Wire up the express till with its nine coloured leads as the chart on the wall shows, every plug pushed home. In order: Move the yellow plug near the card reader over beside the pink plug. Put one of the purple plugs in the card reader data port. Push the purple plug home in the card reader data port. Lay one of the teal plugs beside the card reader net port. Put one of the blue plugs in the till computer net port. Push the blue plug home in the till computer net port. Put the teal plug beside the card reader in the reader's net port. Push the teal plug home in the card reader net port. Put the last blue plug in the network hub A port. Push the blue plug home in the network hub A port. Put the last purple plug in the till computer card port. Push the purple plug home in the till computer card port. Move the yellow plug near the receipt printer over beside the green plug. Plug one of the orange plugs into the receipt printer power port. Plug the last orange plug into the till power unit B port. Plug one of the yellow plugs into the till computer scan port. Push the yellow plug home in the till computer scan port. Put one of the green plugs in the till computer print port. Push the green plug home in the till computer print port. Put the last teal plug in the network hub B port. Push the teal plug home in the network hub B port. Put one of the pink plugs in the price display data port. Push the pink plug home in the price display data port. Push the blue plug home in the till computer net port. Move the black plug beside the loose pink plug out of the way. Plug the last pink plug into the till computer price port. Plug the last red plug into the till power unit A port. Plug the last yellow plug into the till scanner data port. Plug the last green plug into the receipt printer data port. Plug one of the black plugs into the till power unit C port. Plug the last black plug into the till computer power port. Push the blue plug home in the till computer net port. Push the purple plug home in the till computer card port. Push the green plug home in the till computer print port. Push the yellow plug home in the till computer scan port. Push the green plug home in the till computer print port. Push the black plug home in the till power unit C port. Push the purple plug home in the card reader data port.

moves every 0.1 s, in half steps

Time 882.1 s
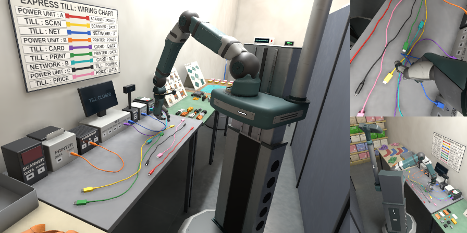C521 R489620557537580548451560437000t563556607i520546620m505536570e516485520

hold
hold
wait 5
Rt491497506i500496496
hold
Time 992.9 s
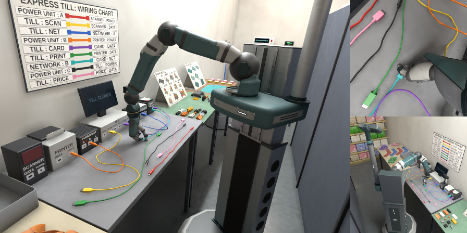C521 R463633514540578548462562431000t553557610i520546620m505537570e494499496

Rt502501499
Rt502501499
Rt502501499
Rt502500499i500501500
Rt502500499
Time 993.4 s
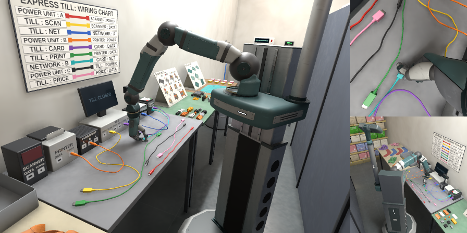C521 R463633514540578548462562431000t556558609i520545620m505537570e494499495

Rt502500499
R500498500t508501496i501500500
R500486500
R500472500
R504468501
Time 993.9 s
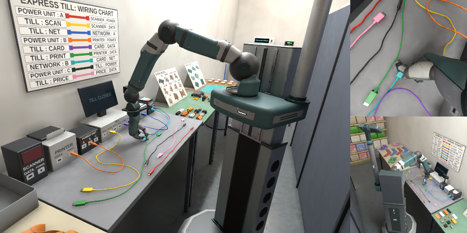C521 R463631514540578548462562431000t563559605i521546620m505537570e495497495

R510470506500498502500
R522474513501492504500
R535478518501486506500
R543478522502482508500
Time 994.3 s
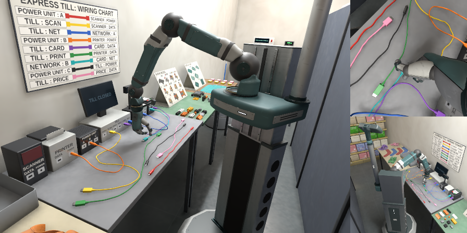C521 R467624516535579551464561429000t564559605i521546620m505537570e498489496

R545478524502480508500
R543480524501482506500
R538482519501486504500
R521490511501492504500
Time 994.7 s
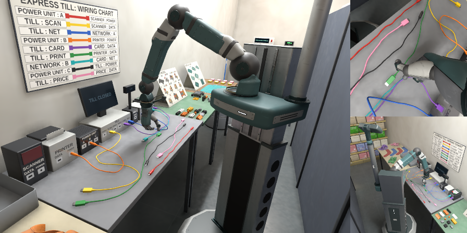C521 R475620521524580555470560426000t564559605i521546620m505537570e504482499

hold
hold
hold
Rt496499504
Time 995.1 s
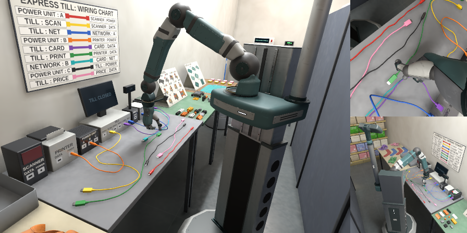C521 R476620522522580556471560426000t564559605i521546620m505537570e505481499

Rt490494509
hold
hold
hold
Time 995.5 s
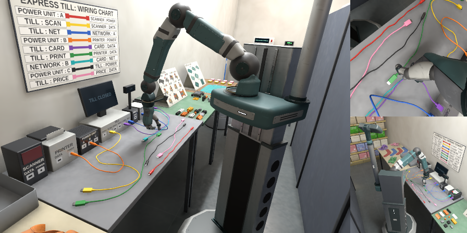C521 R476620522522580556471560426000t554554613i521546620m505537570e505481499

hold
hold
hold
hold
R503514512500506500500
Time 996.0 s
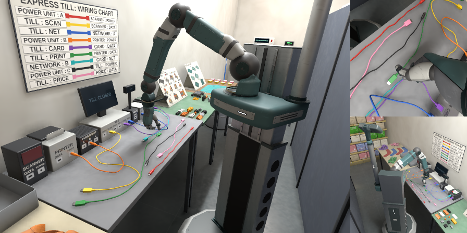C521 R476620522522580556471560426000t554553614i521546620m505537570e505481499

R505530521500512500500
R507540527500516500500
R505542528500516500500
R505536519500512500500
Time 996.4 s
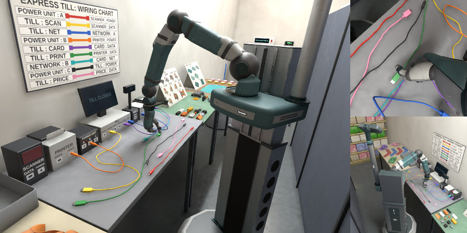C521 R478627527528580553463560429000t554553614i521546620m505537570e503488504

R502530510500506500500
R501524504
R501518504
R503510505
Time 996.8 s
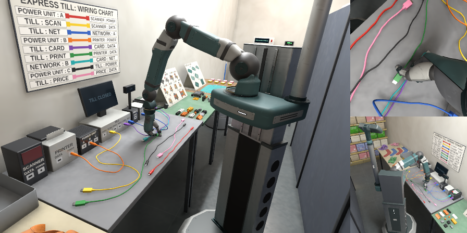C521 R478632528530580552461560430000t554553614i521546620m505537570e502492507

R506504509
R509502510t499500499
R508502508t500497499
R505502505t501492500
